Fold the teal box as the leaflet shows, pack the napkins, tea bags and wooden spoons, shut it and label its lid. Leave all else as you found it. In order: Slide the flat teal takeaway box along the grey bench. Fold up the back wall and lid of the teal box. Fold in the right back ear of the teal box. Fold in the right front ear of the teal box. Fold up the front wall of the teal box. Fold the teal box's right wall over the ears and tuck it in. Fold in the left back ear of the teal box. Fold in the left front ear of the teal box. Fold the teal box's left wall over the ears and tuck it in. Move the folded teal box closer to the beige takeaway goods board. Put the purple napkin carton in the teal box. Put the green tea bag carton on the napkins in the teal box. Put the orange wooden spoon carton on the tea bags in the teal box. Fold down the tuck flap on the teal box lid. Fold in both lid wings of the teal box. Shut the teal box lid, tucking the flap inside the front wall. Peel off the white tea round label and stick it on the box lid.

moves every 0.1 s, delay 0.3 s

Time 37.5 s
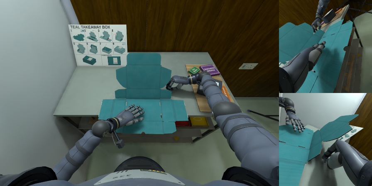C554 R552650368448584487417452528000t510545619i518546624m505551625r488551622l473553609e585597299 L490657314518597517428525435021t556396574i527365605m504355609r483358601l460377585e414624229 E500554

Ri500507503m500499500 L490479501498506501500e485489516
Rt501493502 L495489501e492494508
Rt500497501i499500500m500499500 L498497500500501500500e498499502
Rt502513496i498491497m500495498
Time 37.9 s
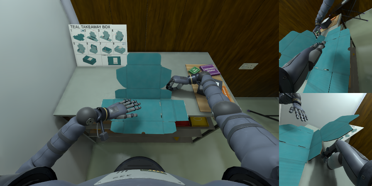C554 R552650368448584487416453528000t512543619i523548625m504551625r488551622l473553609e585597299 L482641314517598512418521447029t556396574i527357597m504347602r483356598l460377585e401618240 E500554

Rt504528487i497484492m501492495
Rt505533482i497481490m501490494
Rt506528483 Lt510508505i499505506m500502503
Rt507527483i503483491m502490494 Lt522533521i497512513m500512512r501505506l501501502
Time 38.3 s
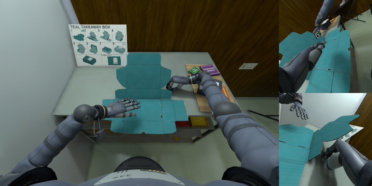C554 R552650368448584487416453528000t513543620i522548625m504549625r488551622l473553609e585597299 L481640314517598511417521448029t556396574i527356597m504347602r483356597l460377585e399616242 E500554

Rt506525484m503490495 Lt514562538i495527522m500527518r502515514l504506507
Rt506524483i502485492 Lt480585544i496527519m500533517r503523517l507512513
Ri503486493 Lt442585529i497520512m500533511r503523515l509514513
Rt507523483m503489494 Lt446555512i499513506r503519509l507509508
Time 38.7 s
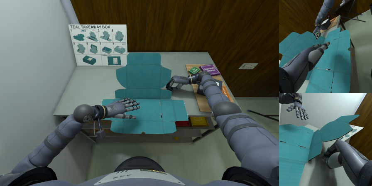C554 R552650368448584487416453528000t510547619i519546624m503551625r488551622l473553609e585597299 L481640314518598511417521448040t573415587i525365606m504355610r483358601l461377586e399616242 E500554

Ri504488494 Lt467529499r502515506l504504503
Rt506522484 Ll502504503
Lt495504498
Rt505512492i505497500m503490495
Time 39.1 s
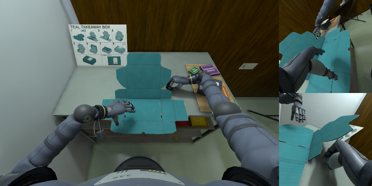C554 R552650368448584487416453528000t508547617i518544623m501552626r488551622l473553609e585597299 L481640314518598511417521448096t522506625i521391623m504392625r487387619l470392599e399616242 E500554

Rt504503498i505503502m503492496
Rt502496502i505506503m503494497
Rt500488505i503511504m502496498
Rt500486506i502511504m501497499
